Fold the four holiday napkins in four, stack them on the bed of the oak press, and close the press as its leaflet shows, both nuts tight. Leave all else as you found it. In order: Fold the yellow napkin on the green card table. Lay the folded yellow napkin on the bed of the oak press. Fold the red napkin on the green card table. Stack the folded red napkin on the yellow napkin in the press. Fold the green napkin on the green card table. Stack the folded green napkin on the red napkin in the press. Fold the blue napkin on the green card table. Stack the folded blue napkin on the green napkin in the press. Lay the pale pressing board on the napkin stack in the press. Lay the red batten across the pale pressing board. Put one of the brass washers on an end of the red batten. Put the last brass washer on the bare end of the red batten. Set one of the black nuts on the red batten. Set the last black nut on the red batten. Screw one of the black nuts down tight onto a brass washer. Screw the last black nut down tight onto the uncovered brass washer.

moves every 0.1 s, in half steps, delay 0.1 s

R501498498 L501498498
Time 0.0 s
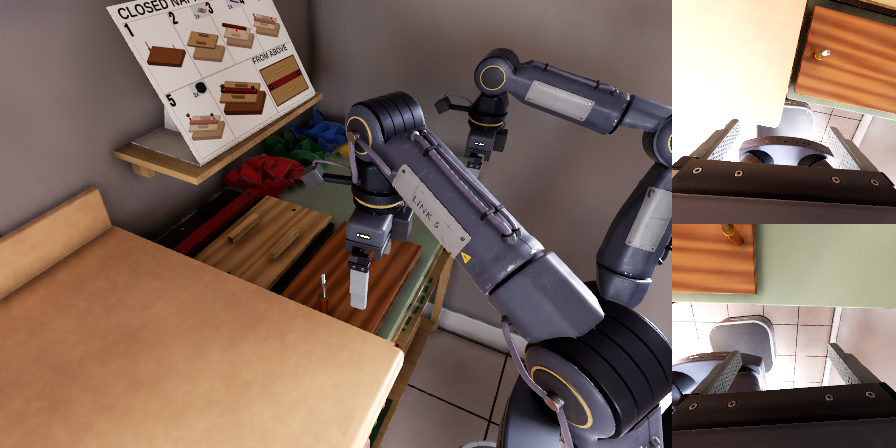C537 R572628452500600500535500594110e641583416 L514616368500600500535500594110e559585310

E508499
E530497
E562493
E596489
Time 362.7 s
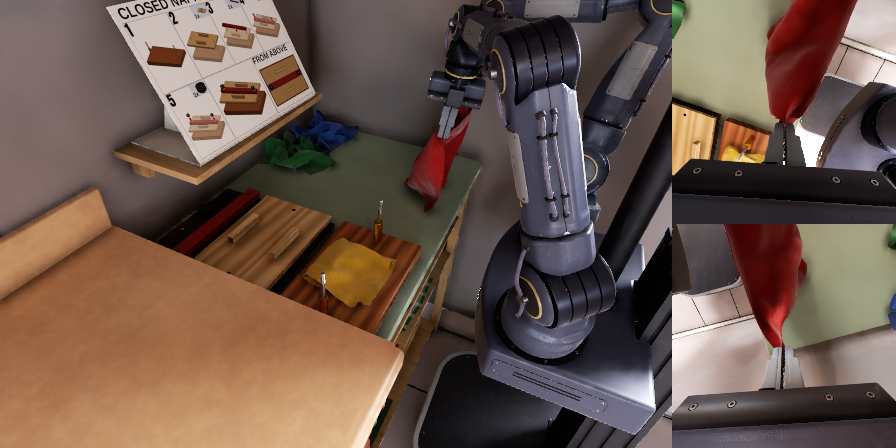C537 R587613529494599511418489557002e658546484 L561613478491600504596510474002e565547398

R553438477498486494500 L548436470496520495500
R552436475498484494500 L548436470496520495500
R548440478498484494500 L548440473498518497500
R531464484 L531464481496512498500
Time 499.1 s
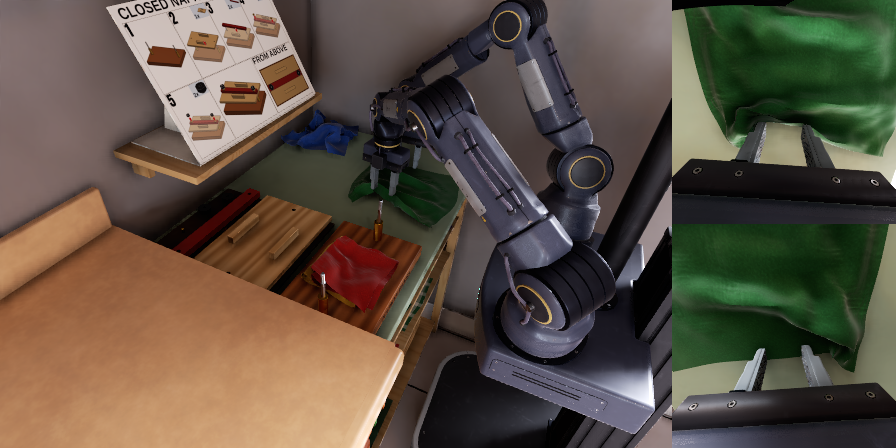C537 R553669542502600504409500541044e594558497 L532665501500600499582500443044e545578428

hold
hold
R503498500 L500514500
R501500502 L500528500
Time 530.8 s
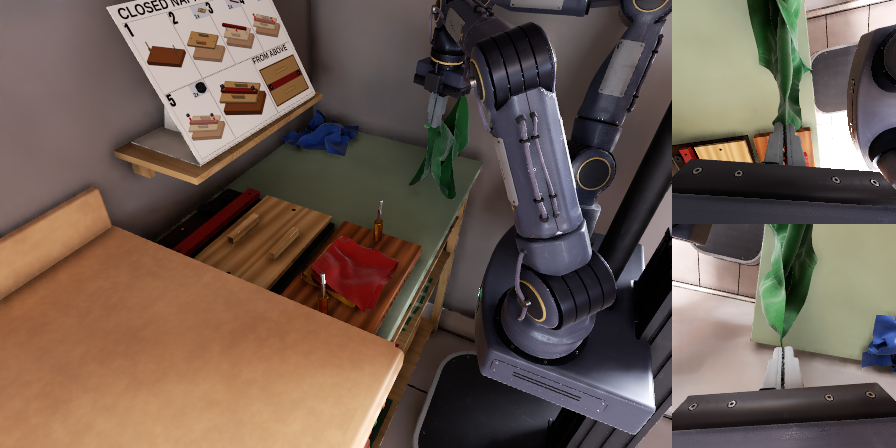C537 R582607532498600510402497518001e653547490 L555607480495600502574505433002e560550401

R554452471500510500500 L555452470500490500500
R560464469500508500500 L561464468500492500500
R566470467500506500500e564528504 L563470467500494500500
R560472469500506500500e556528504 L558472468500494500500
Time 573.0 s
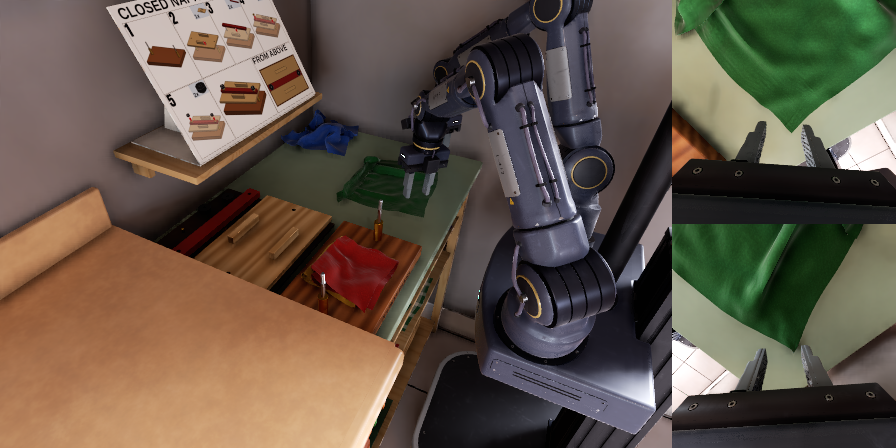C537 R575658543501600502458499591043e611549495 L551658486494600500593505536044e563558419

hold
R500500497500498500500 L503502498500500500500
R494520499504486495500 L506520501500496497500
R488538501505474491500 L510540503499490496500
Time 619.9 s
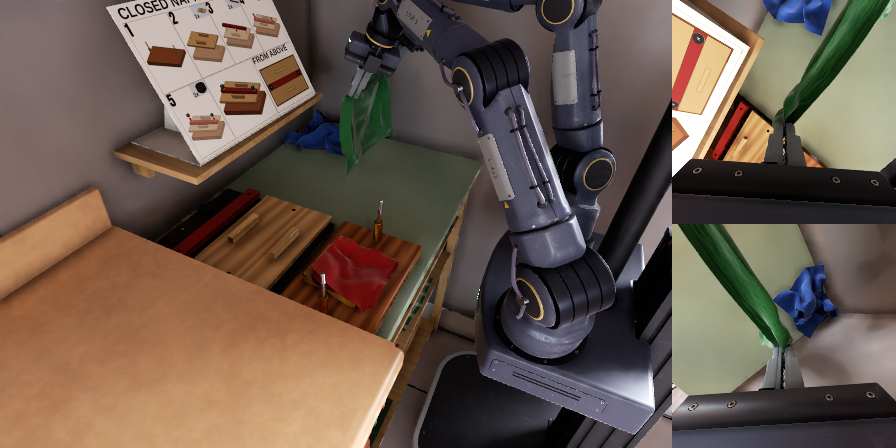C537 R536602553468591524447461575002e610546482 L510602502464592517593535504002e559560419

R520542490498504497500 L520542487499496496500
R526540485496504498500 L526542485499496496500
R526540485498504497500e504496492 L526540485499496496500
R526542485498504497500e503498490 L526540485501496494500
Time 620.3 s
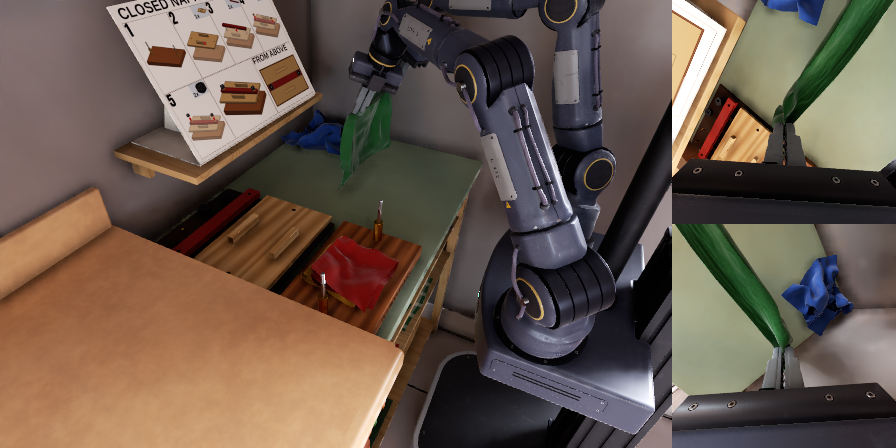C537 R540612552470593523448464577002e611545482 L513612500467593516594533506002e559558417

R528542484498504497500 L528542484501496494500
R535542480498504497500 L535544480499496496500
R544542476498504497500 L544544476499496496500
R550544474496506495500 L549544472499496496500
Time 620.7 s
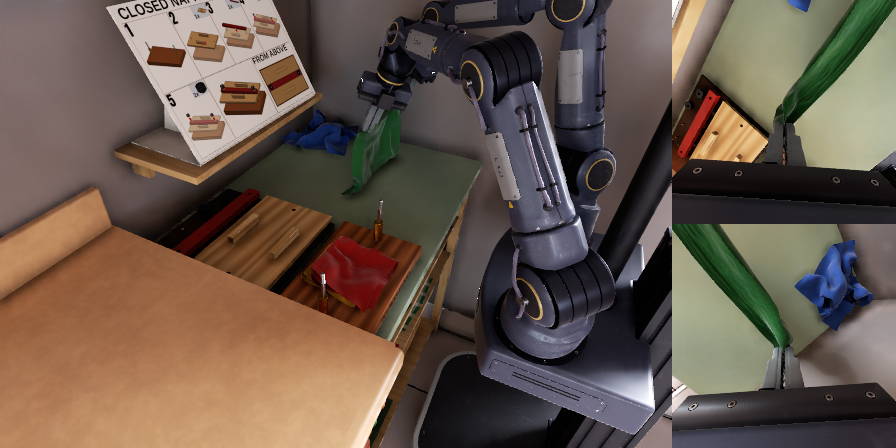C537 R546621549473594522449467579002e613545480 L520621497470594515595529509002e560556414

R552544472 L552544472499496496500
R550544474498504497500 L550544474499496496500
R550546474496504498500 L548546473499496496500
R544542476498504497500 L544542476499496496500
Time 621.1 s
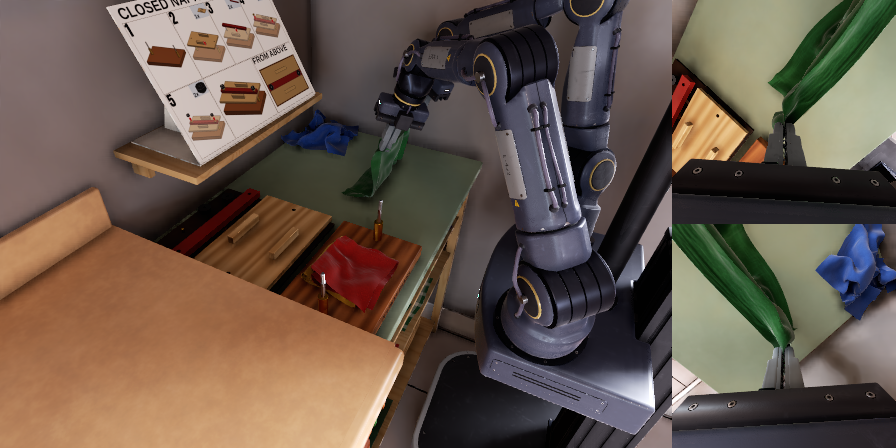C537 R557631543476595521451470582002e621543480 L530631491472595514596526512002e563553410

R541540478498504497500e509498495 L540542477499496496500
R538538478498504497500 L538540478499496496500
R537538479498504497500 L537540479499498496500
R538540481498504497500 L537540479499498496500
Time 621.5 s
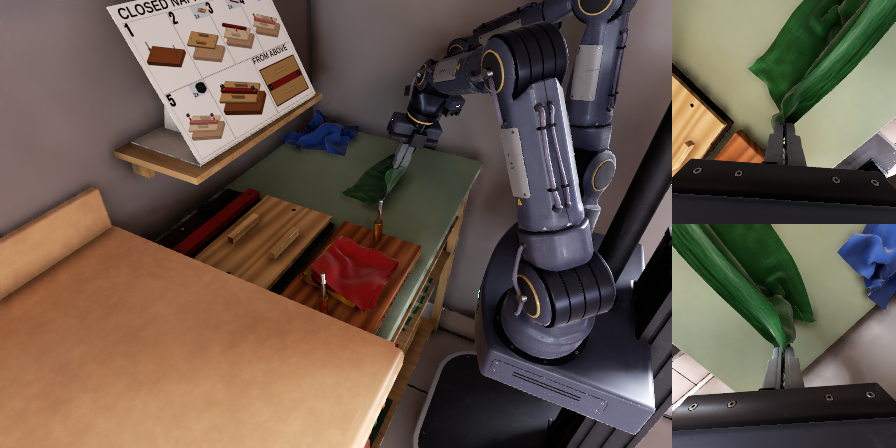C537 R566640539478596519453472584002e624542480 L539640487475596512596524514002e566552409

R538540481498504497500 L537538479499496496500
R538538481498504497500 L537538479
R538538481499504498500 L537540479500496497500
R535538480499504498500 L535540480500496497500
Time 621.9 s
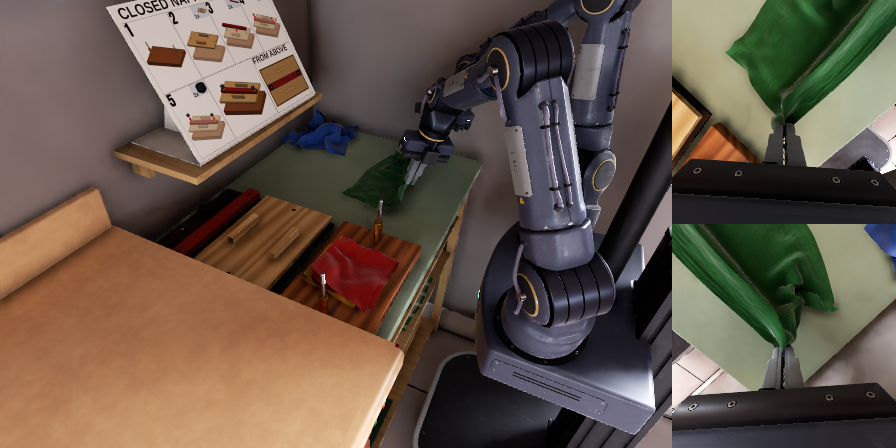C537 R573649535481596518455475586002e626542480 L547649483477597511596521516002e568551410

R534538481499504498500 L534538481499496496500
R532536483499504498500 L532536483499496496500
R532536483499504498500 L531538481500496497500
R532536483498504497500 L531538481500496497500
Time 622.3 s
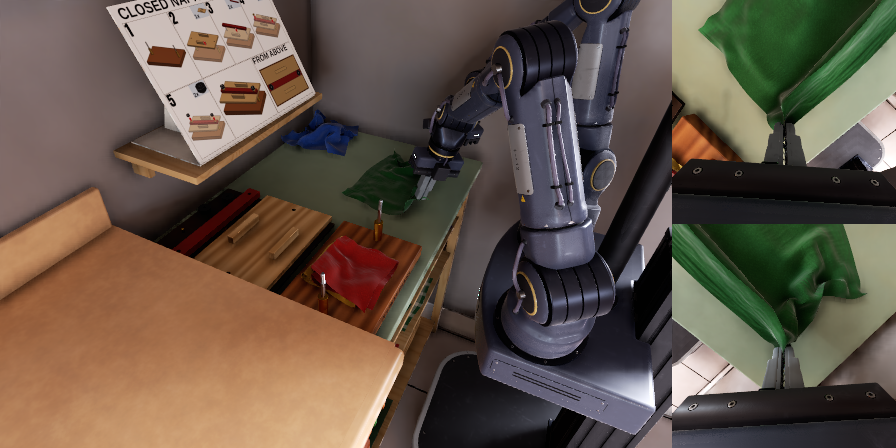C537 R580657532482597518457476587002e626543482 L554657480479597510596519519002e570552412

R532536483498504497500 L532536483500496497500
R531532484499504498500 L531532484499496498500
R526528485499502498500 L528528484499498498500
R525524486 L526526485498500497500
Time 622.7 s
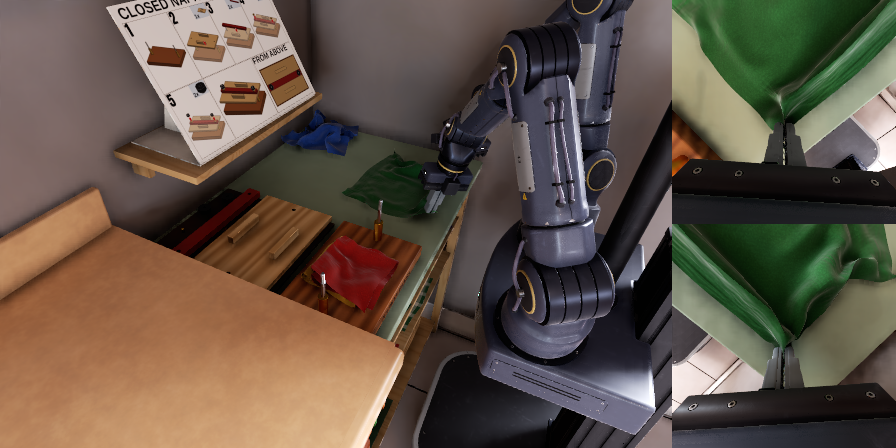C537 R587665529484597517459478589002e624543484 L560665477480598510596517521002e573553415

R523522487500500497500 L522522486
R515514491 L515514491
R506502495
hold
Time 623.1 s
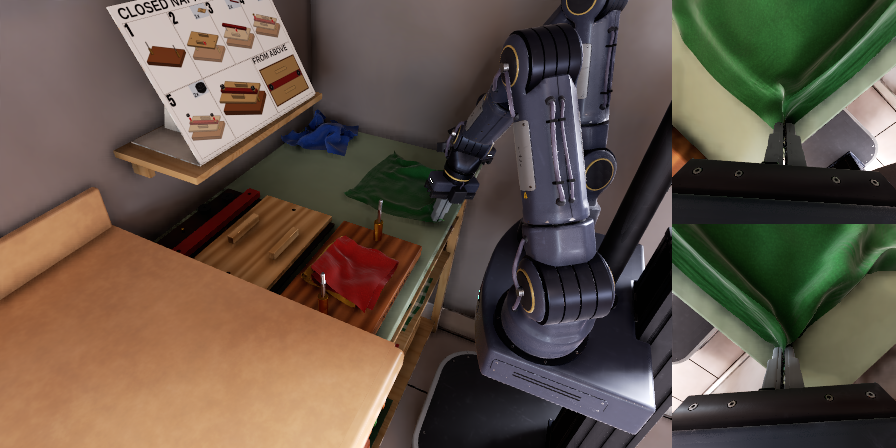C537 R590669527486598516459479589002e623544486 L564669475481598509596516521002e575553417

hold
R500504500491504492500 L500504497497496490500
R500510500483506481500 L501510494494494482500
R500514500479506476500e427518511 L499514496490492477500
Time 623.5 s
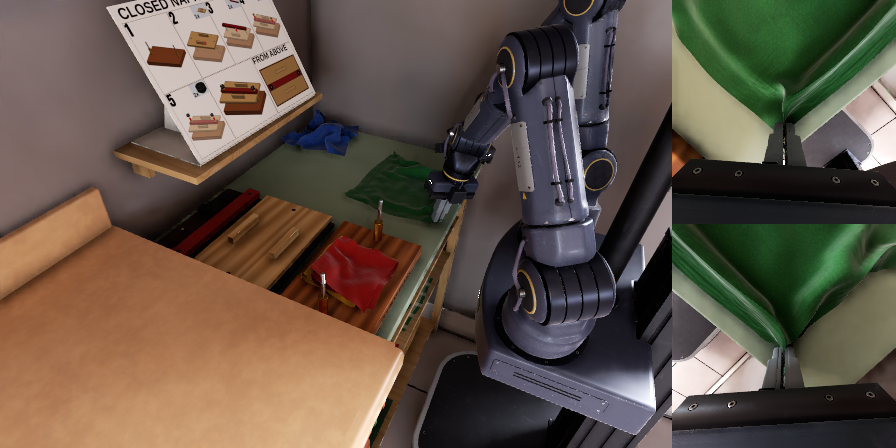C537 R591670527490599512460485590002e621544486 L564670475486599507597512523002e573554417

R502512499481506479510 L499512496490494480510
R503506500489506489507 L502508496493496488507
R503502500496502495500
hold
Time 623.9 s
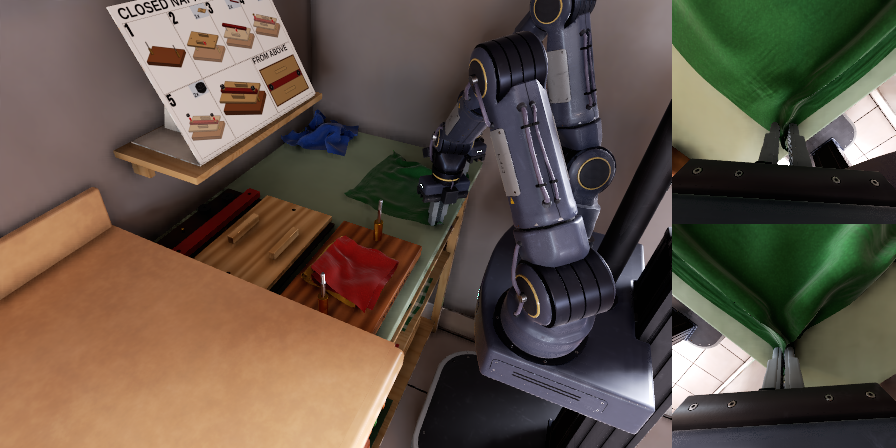C537 R590672527502600501462500593004e610547488 L564672474497600501597502526012e564557418

hold
R500500497500500500497 L500500497500500500497
hold
R502500499500500500506 L499500498501500502506
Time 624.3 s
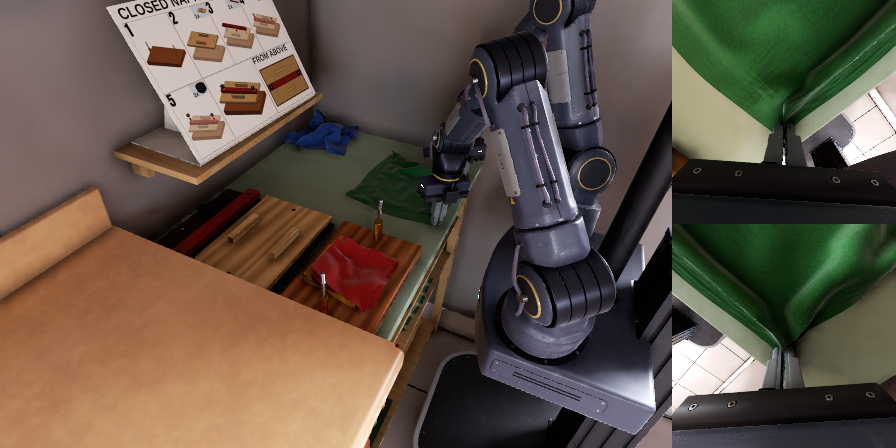C537 R591672527503600501462500592002e609548488 L564672474498600501597502526003e564557418

hold
hold
hold
hold
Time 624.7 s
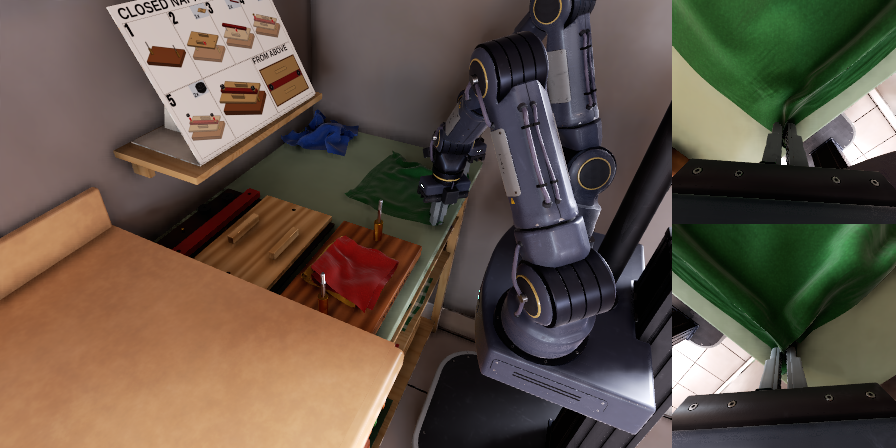C537 R591672527503600500462501592006e609548489 L564672474497600501597502526007e564557418

R500500497503500500508 L500500497500500500507
hold
R500500497500500500508 L502500499500500500508
R502500499500500500500
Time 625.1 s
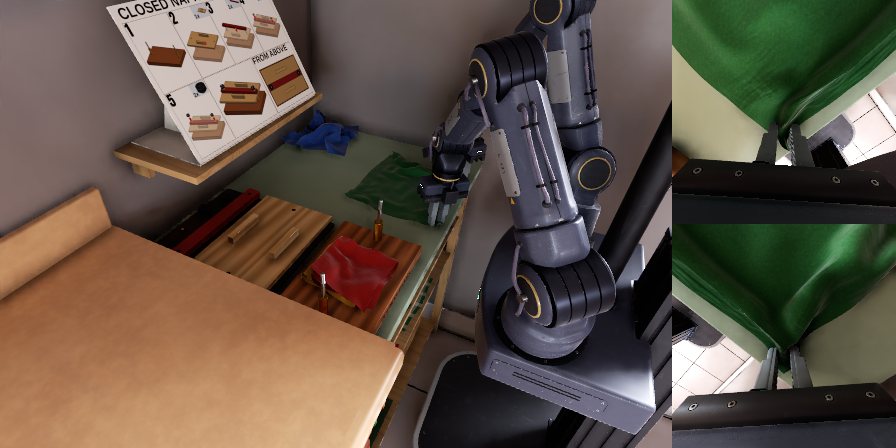C537 R591672527503600501462500592021e609547488 L564672474497600501597502526021e564557418

R502500499500500500507 L502500499501500502507
hold
R500500497500500500508 L502502499500502500507
hold
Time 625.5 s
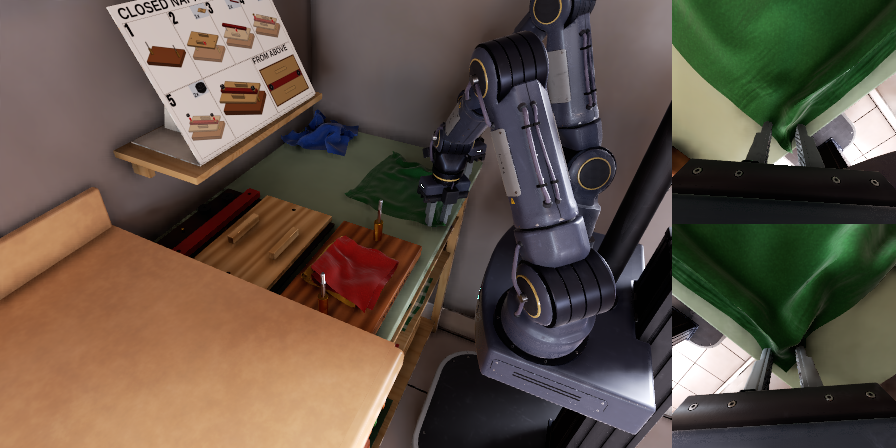C537 R591672527503600501462500593035e609548488 L564672474497600501597502526035e564557418

R500500497503500500507 L502502499500500500508
hold
R502500499500498500500
hold
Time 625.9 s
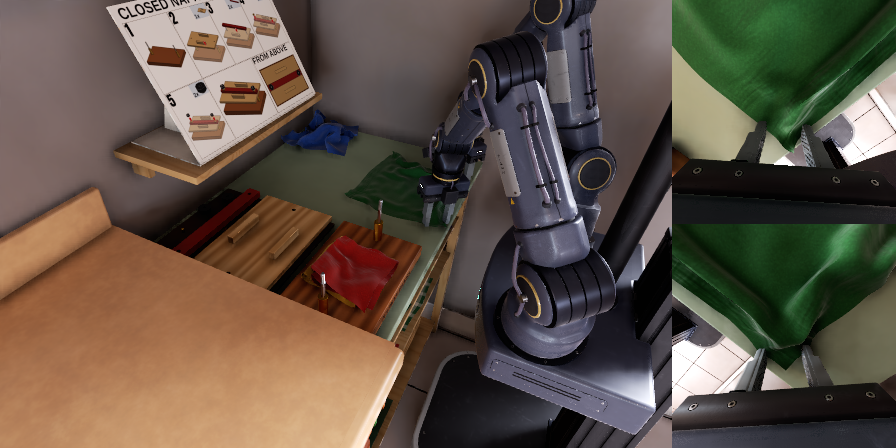C537 R591672527503600501462500593044e609547488 L564672474498600501597502526044e564557418

R502496499 L500498497
R499476498 L499478498
R496454498 L497454500
R496442498 L498440501
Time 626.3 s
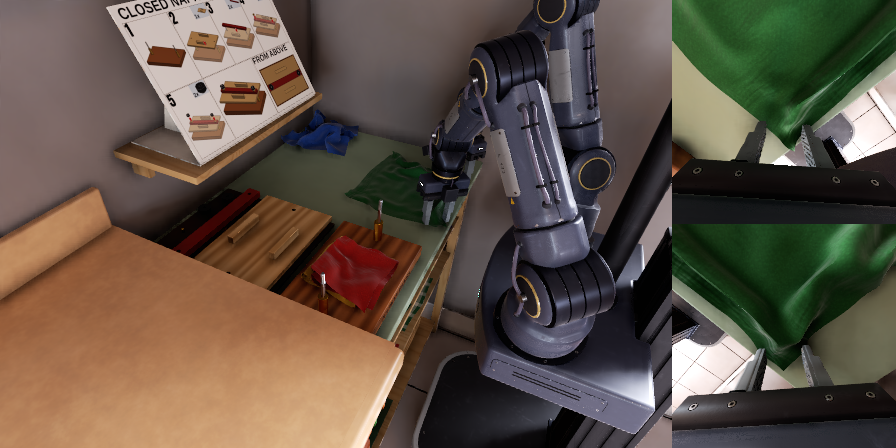C537 R590669527503600501462500592044e611547487 L563669474498600501597502526044e564557417

R497444500 L497444500
R498464501 L499466498
L499486498
hold
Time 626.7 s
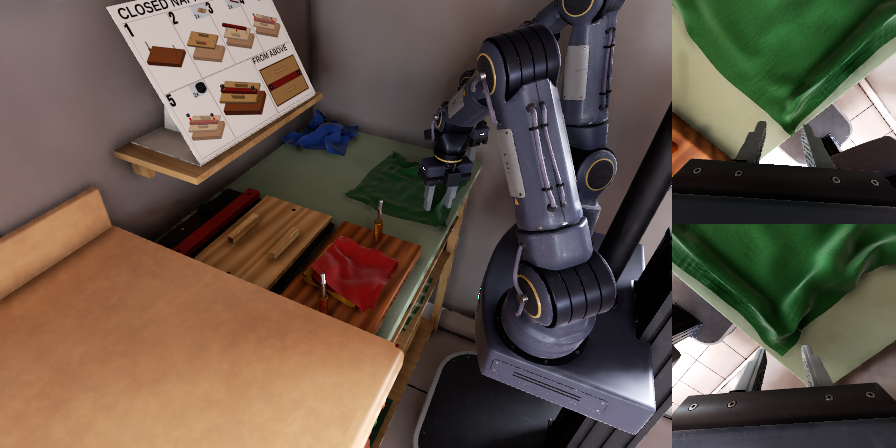C537 R590659528502600501461500592044e620544484 L563660474497600501597502526044e565553412

hold
R485496504500488500500 L486496505500514500500
R469492509502474499500 L471494515500526500500
R460490513502468499500 L462492519500532500500
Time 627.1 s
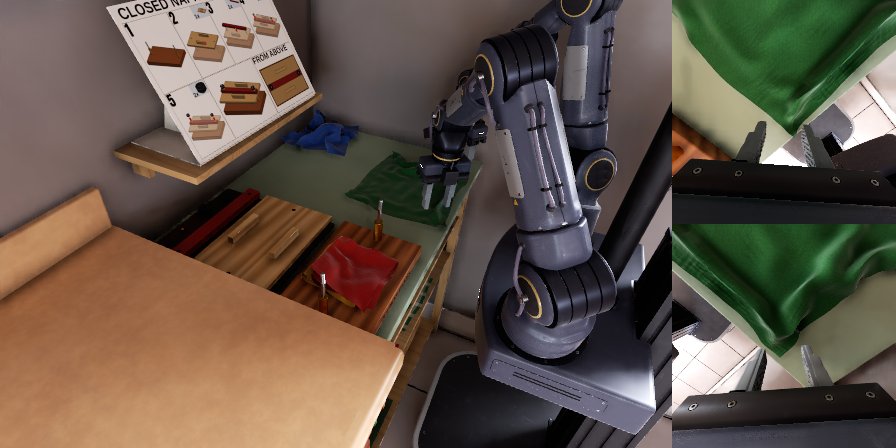C537 R588659529503600501456500590044e619544484 L561659476497600501598502519044e564553412

R461490512502466499500e474508502 L463492518499534498500
R463490514502466499500e475508504 L463490518499534498500
R461490515502466499500e476508506 L463490518500532500500
R463490514500468500500e479508509 L463490518500532500500
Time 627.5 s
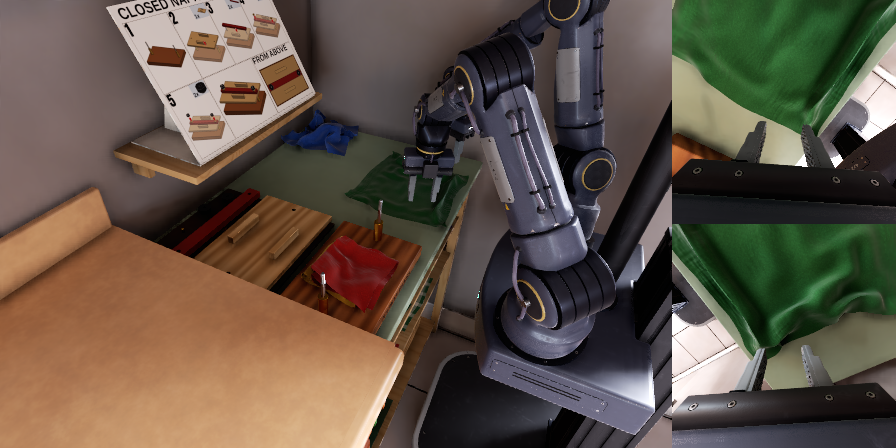C537 R579657532503600503436500577044e614545485 L553657480499600501600501495044e557557413

R463490514501468502500 L463492518500532500500
R463492514503468500500 L463492518499532498500
R463490514502468499500 L465492517499532498500
R463490514502468499500 L462490517500532500500
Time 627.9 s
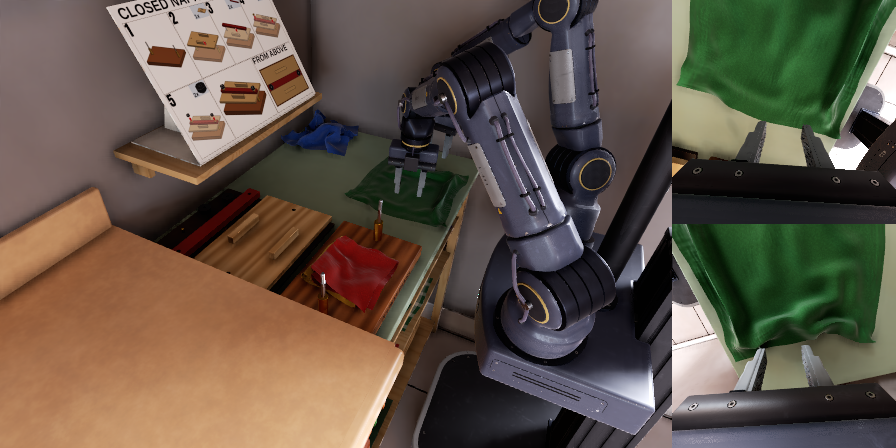C537 R571656535503600505419500559044e610547487 L545656484500600500596500472044e552561414

R465490514502470499500 L465490517500530500500
R478494507500480500500 L479494509500520500500
L492498503
hold
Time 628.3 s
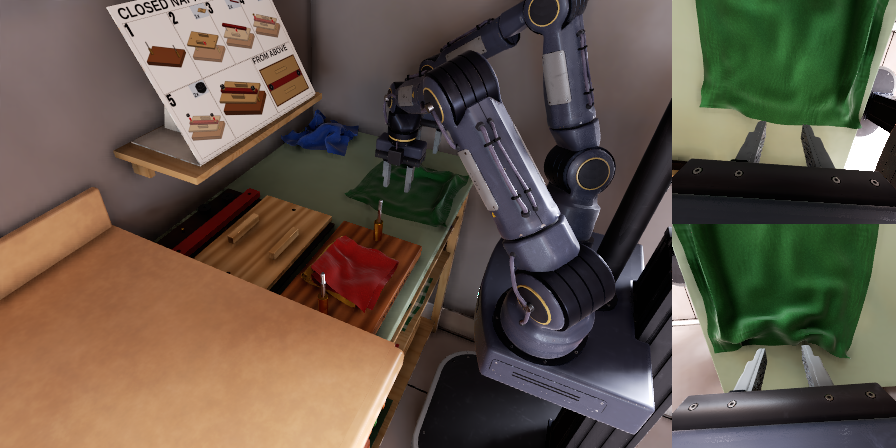C537 R565655538503600505410500544044e607549489 L539655487500600500589500455044e548564416

hold
R502526503501502502500 L494526495500502500500
R505552509 L487552493500506500500
R505566514500504500500 L481566492500508500500
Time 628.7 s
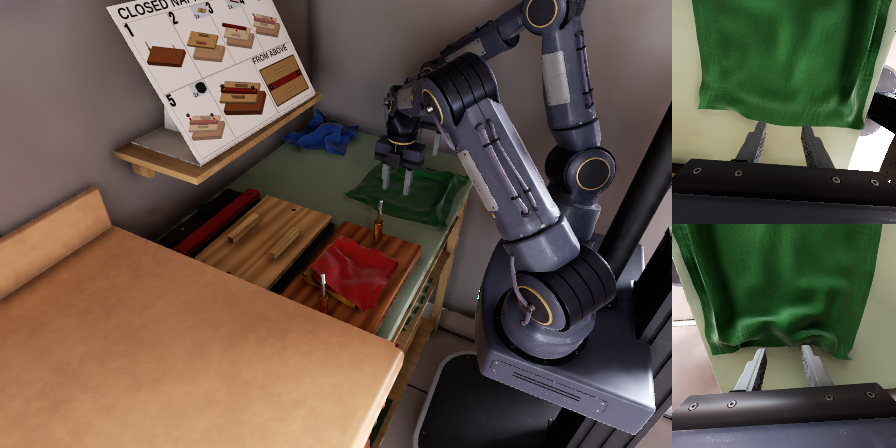C537 R565658538502600505411500545044e606549489 L538658487500600500589500454044e547565416

R507560512 L482560493500506500500
R505540506 L488542494
R503520500 L496522495
R502510499 L502510496501500502500
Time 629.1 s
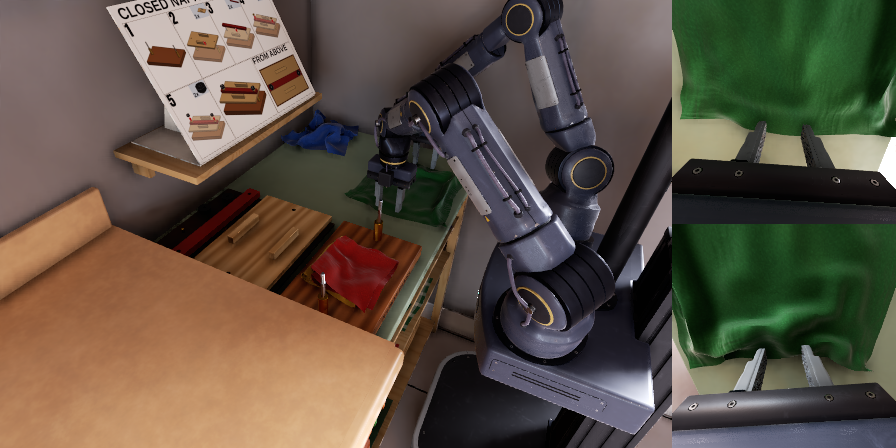C537 R566669541502600505411500546044e599554494 L535669486500600500587500451044e544570419

R503510498e487506500 L503508498
R502510499e486506501 L502510499
R500508497 L499508498
L500504497
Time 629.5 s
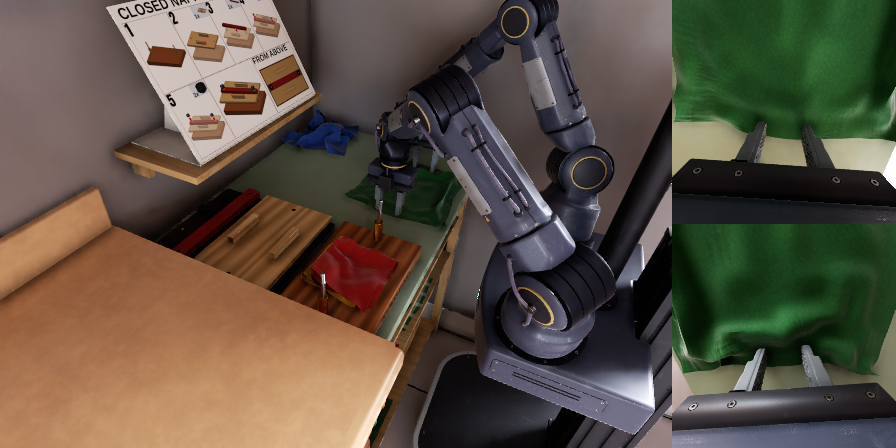C537 R566672541502600505411500546044e597555495 L535672486500600500587500451044e543571420

hold
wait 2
R500502497501500502493 L502502499500502500493
hold
L500502497500500500500
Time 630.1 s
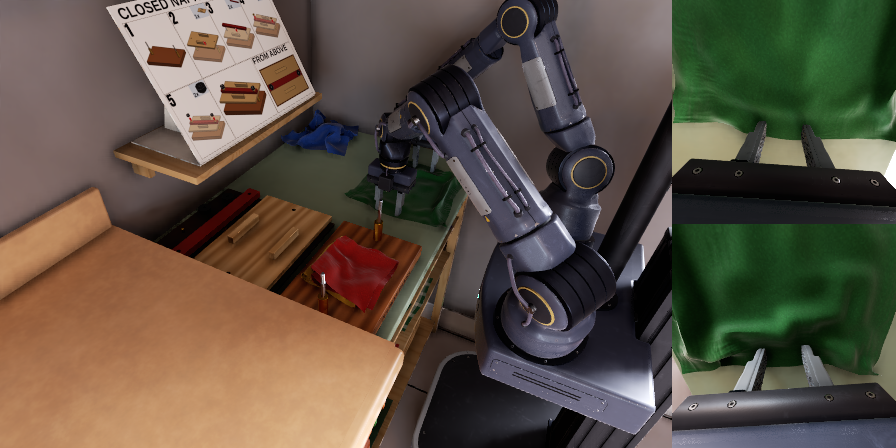C537 R566672541502600505411499546044e597555495 L535672486500600500587500450043e543571420

R500502497500500500500
hold
hold
hold
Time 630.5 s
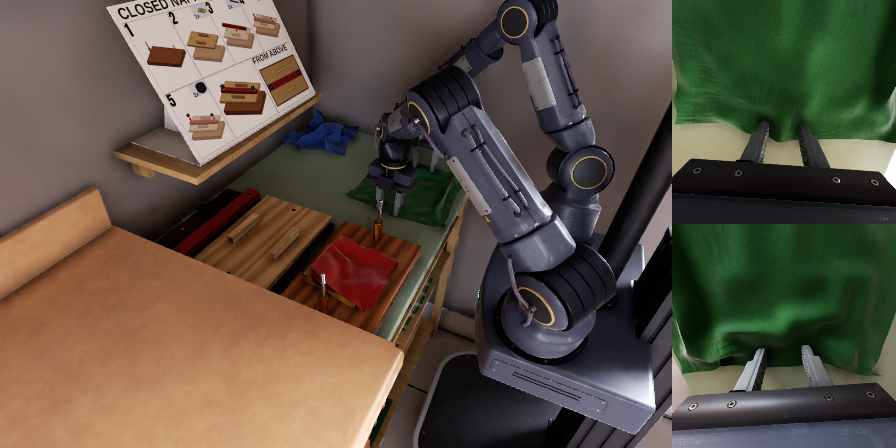C537 R566672541502600505411500546042e597555495 L535672486500600500587500451037e543571420

hold
R502502499501500502493 L500502497500500500493
hold
hold
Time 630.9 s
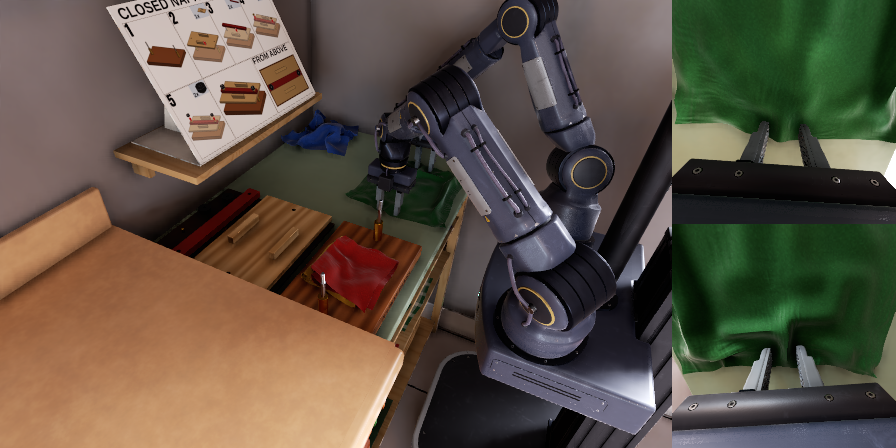C537 R566672541502600505411499546030e597555495 L535672486500600500587500451037e543571420

hold
hold
hold
R499502498500500500494 L500502497498500501494
hold
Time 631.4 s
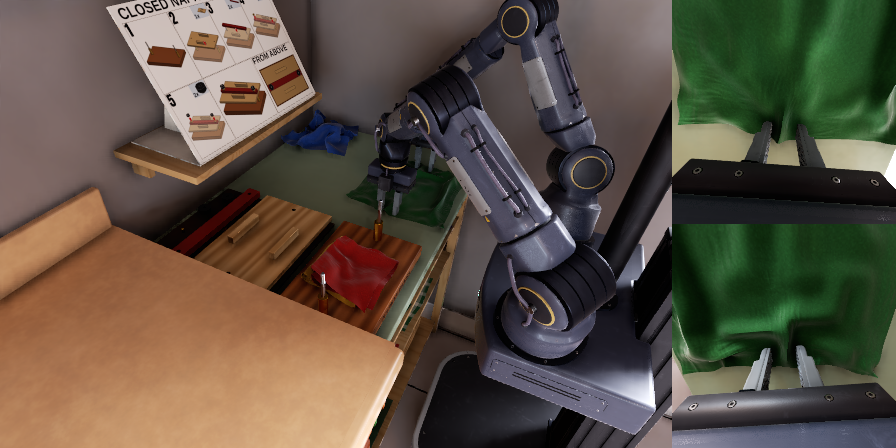C537 R566672541502600505411499546030e597555495 L535672486500600500587500451025e543571420

L500502497500500500500
hold
hold
R502502499
R502502499503500500493 L500502497500500500493
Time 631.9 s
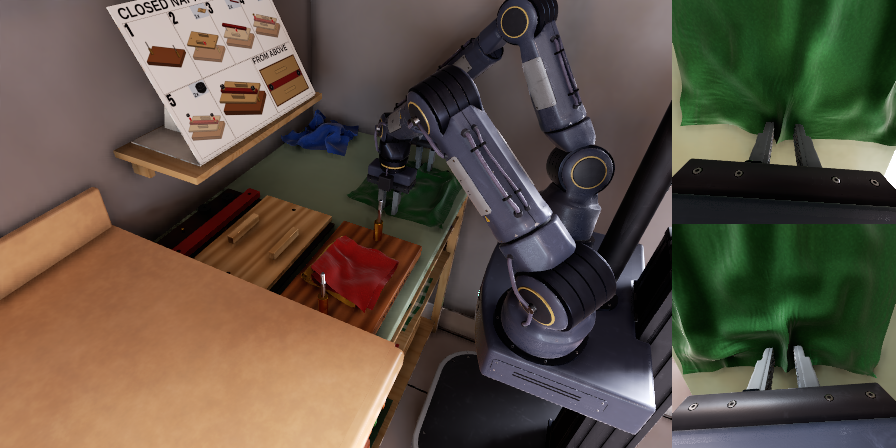C537 R566672541502600504411500546024e597555495 L535672486500600500587500451025e543571420

hold
R500502497500500500500
L500502497500500500504
hold
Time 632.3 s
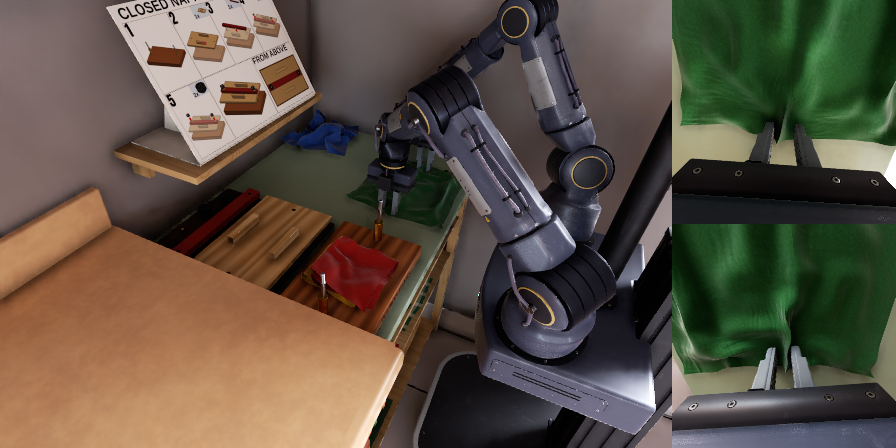C537 R566672541502600505411500546017e597555495 L535672486500600500587500451025e543571420

hold
R500502497501500502494 L500502497500500500493
hold
hold
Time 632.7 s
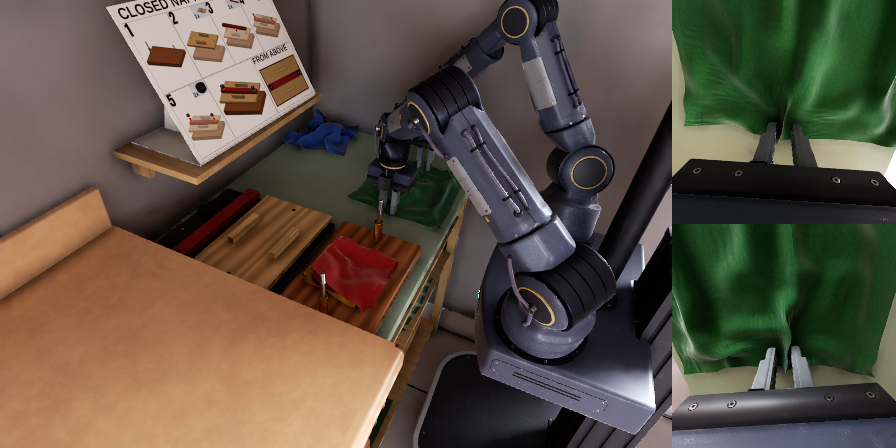C537 R566672541502600505411499546017e597555495 L535672486500600500587500450018e543571420

L502502496500500500504
hold
hold
R499502498500500500496 L500502497498498501496
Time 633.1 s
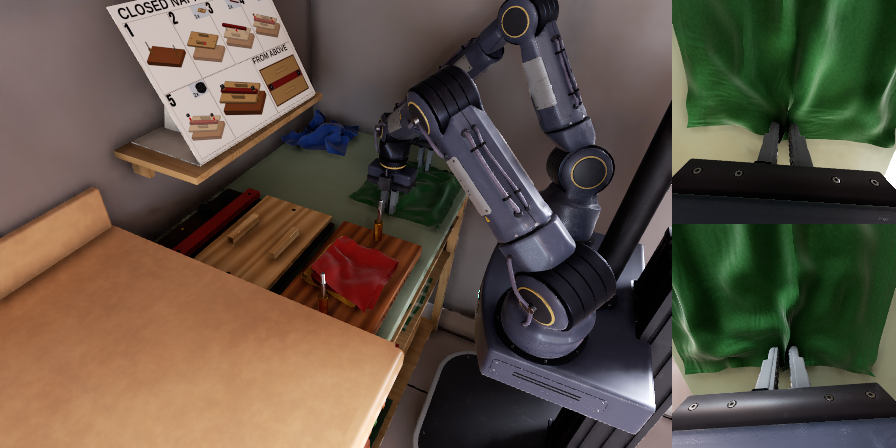C537 R566672541502600505411499546012e597555495 L535672486500600500587500450012e543571420

hold
R502502499 L502502499500500500500
hold
hold
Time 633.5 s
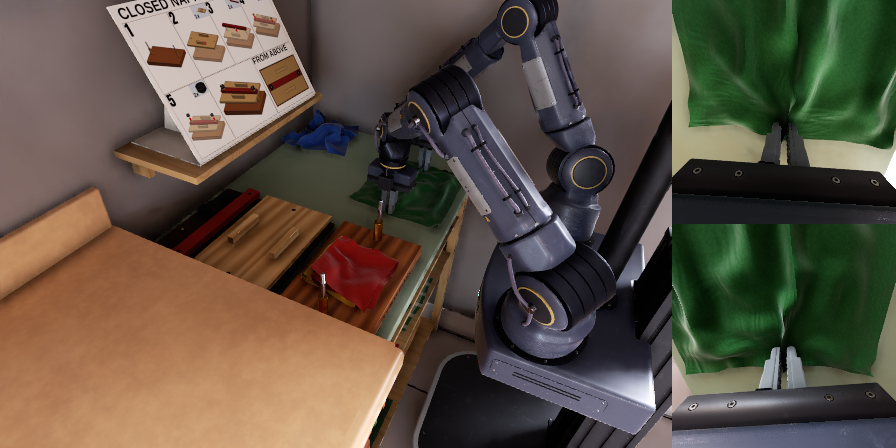C537 R566672541502600505411499546006e597555495 L535672486500600500587500451007e543571421

R502502499502500499495
hold
hold
hold
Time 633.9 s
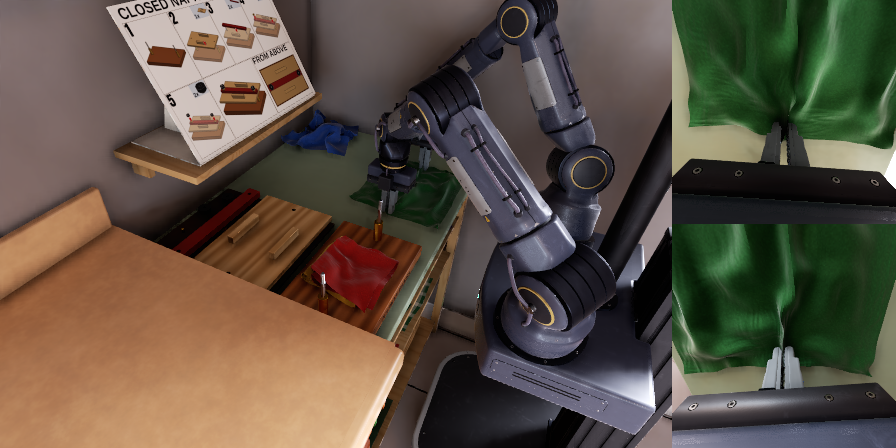C537 R566672541502600505411500546002e597555495 L535672486500600500587500451007e543571420

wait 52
R495490504 L497490500500498500500
R489478509 L494478502500496500500
R486472511500498500500 L491470505500494500495
R483470511 L491470505500494500500
R483470511503498500500 L491472505
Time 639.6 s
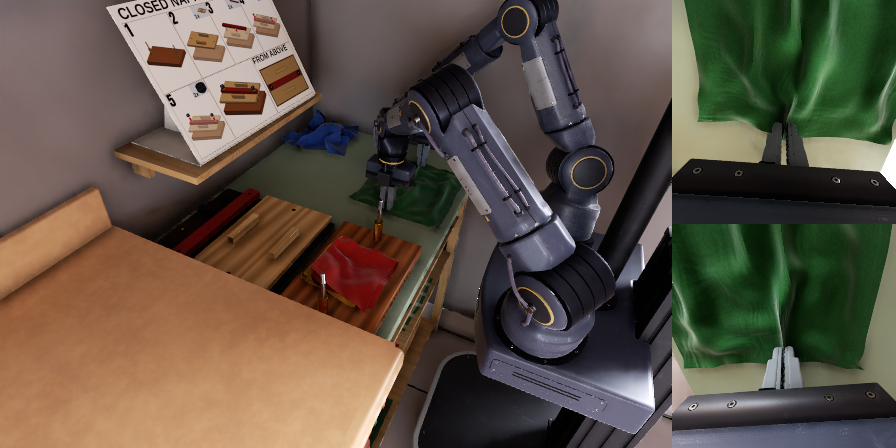C537 R564668543502600505411500546002e597555495 L534668487500600499588500453006e544570420

R483468511503498500500 L489470506500496500500
R481460512 L483460508501496502500
R475450514501500502500 L475450510502498503500
R473446514502500503500e503496490 L472446509502500503500
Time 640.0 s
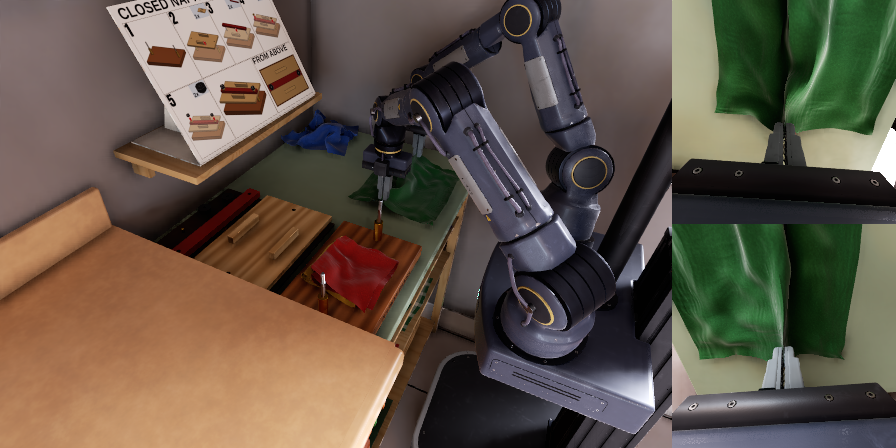C537 R560662546502600506411499545002e598554494 L531662489499600500590500456002e544569419

R473444514502500503500e501496492 L470444510502500503500
R473446514502498503500e501498494 L470446510
R473446514501498504500 L471446512501500504500
R471446512501500504500 L473448511501500504500
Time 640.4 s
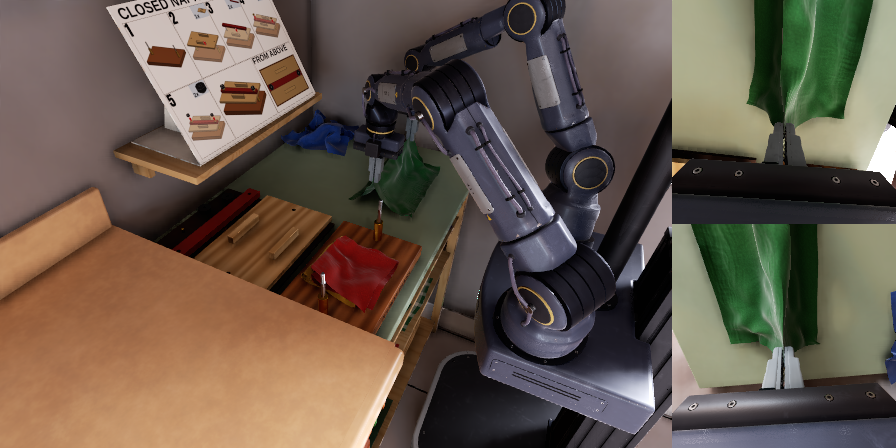C537 R554650549500600507410497544002e599553493 L524650491497600501590503456002e544568418

R473446514502500503500 L473448511502500503500
R470450513502500503500 L469450512502500503500
R468454514504500505500 L467454513502500506500
R467456516502500506500 L465456514502500506500
